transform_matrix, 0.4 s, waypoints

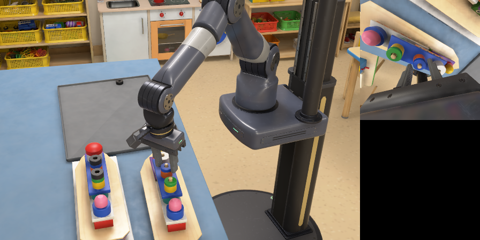R 496 307 149, -13 -10 -99, 59 -80 0, 39. Base. Camera 794 1232 865, -29 -81 -51, -94 34 0
matrix: 0.792 0.595 -0.134 0.496 0.586 -0.804 -0.103 0.307 -0.170 0.003 -0.986 0.149; gripper: 0.039
base: 0.000 0.000 0.000

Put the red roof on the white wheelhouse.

matrix: 0.792 0.595 -0.135 0.487 0.586 -0.804 -0.102 0.283 -0.169 0.002 -0.986 0.171
